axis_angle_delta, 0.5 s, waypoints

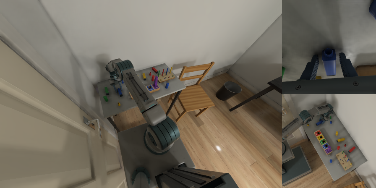R 599 147 18, -50 -6 -86, 12 -99 0, 44. Base. Head -19 55. Camera -9 127 775, 54 -18 -82, -32 -95 0

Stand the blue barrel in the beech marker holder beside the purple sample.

position: 0.0 -0.1 1.8; rotation: 0.20 -0.98 0.01 1.4; gripper: 2.1
base: 0.0 0.0 0.0
